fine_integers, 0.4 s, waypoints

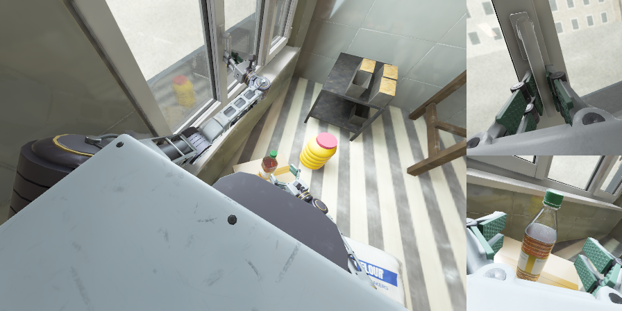R 522 21 481, 52 84 -18, 85 -53 0, 112. L 743 479 837, 28 93 25, 96 -29 0, 16. Camera 85 38 1207, 45 29 -84, 53 -85 0
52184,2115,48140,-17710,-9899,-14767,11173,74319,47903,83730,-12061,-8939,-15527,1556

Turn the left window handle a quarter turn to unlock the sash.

50323,-1091,51109,-17595,-9988,-14819,11105,72847,47791,83857,-13282,-7773,-14202,0
